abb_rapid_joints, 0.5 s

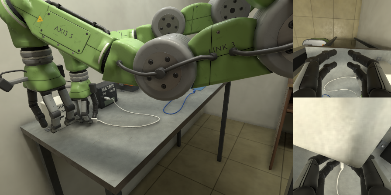R joints -33 45 23 17 147 104 -114, 577 126 17, 0 0 -100, 41 -91 0, 12, tips 18 -15 146, 18 13 147, -18 14 146, -18 -15 146. L joints 15 -24 86 54 66 -155 -128, 459 298 120, 1 0 -100, 100 1 1, 27, tips 18 21 147, 18 -21 147, -18 -21 146, -18 22 147. Torso joints 737. Base. Camera 26 495 343, 55 -74 -38, -82 -57 -5
T_ROB_R: MoveAbsJ [-33.1,45.3,23.4,17.4,147.2,104.2,-114.0], vmax, fine, tool0;
T_ROB_R: g_MoveTo 12.1;
T_ROB_R: Set_thumb [18.4,-14.8,146.1];
T_ROB_R: Set_index [18.4,13.3,146.7];
T_ROB_R: Set_middle [-18.4,14.3,146.2];
T_ROB_R: Set_ring [-18.4,-14.7,146.4];
T_ROB_L: MoveAbsJ [14.9,-24.1,86.0,54.0,66.3,-155.0,-128.2], vmax, fine, tool0;
T_ROB_L: g_MoveTo 26.7;
T_ROB_L: Set_thumb [18.4,21.4,146.7];
T_ROB_L: Set_index [18.4,-21.3,146.5];
T_ROB_L: Set_middle [-18.4,-21.2,146.2];
T_ROB_L: Set_ring [-18.4,21.7,146.8];
Set_torso [737.1];
Set_base [0.0,0.0,0.0];

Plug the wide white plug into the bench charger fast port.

T_ROB_R: MoveAbsJ [-33.1,45.3,23.0,17.6,147.5,103.7,-113.7], vmax, fine, tool0;
T_ROB_R: g_MoveTo 0.0;
T_ROB_R: Set_thumb [18.4,-8.2,146.1];
T_ROB_R: Set_index [18.4,4.5,145.8];
T_ROB_R: Set_middle [-18.4,12.6,146.4];
T_ROB_R: Set_ring [-18.4,-12.6,146.7];
T_ROB_L: MoveAbsJ [14.9,-24.0,86.0,53.9,66.3,-155.0,-128.2], vmax, fine, tool0;
T_ROB_L: Set_thumb [18.4,21.1,146.4];
T_ROB_L: Set_index [18.4,-21.4,146.5];
T_ROB_L: Set_middle [-18.4,-21.4,146.2];
T_ROB_L: Set_ring [-18.4,21.6,146.8];
Set_base [0.2,0.0,0.0];
